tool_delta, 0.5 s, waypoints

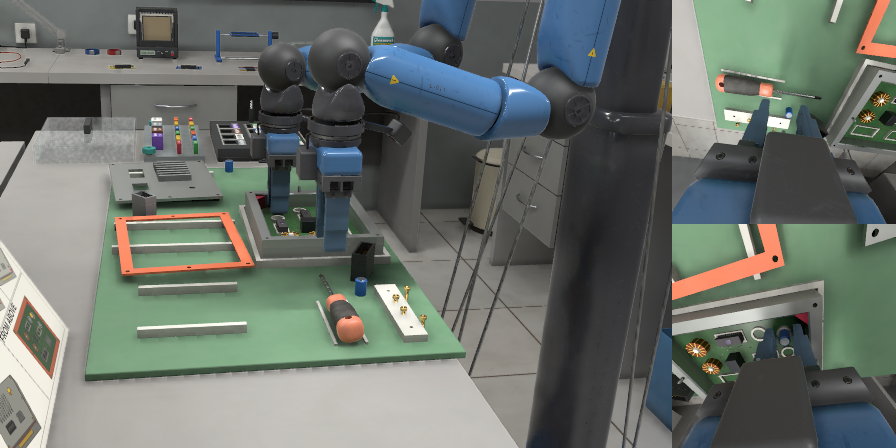R -75 436 1310, 0 100 0, -21 0 98, 26. L 11 375 1004, 0 100 0, -21 0 98, 41. Base. Camera 1342, 2 34 94, 100 -5 0

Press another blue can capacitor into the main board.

R504527470500500500522 L464515522500500500497 B500500500
